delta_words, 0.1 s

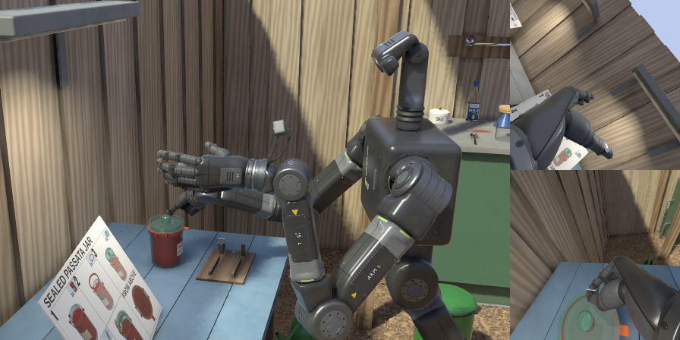R -247 705 1733, -73 67 16, 24 4 97, 0, tips 17 33 124, 17 50 125, 6 45 62, -10 43 56, -22 42 51. L -131 343 1159, -69 -10 72, 73 -2 69, 96, tips 15 12 123, 21 -106 124, 4 -106 125, -13 -107 122, -28 -104 102. Base. Camera 1692, 0 31 95, 100 -2 0

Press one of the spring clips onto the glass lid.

R near 1 tipaway 0 open 8t499494500i498511501m500499504r500499502l500499501 L right 0 B500500500
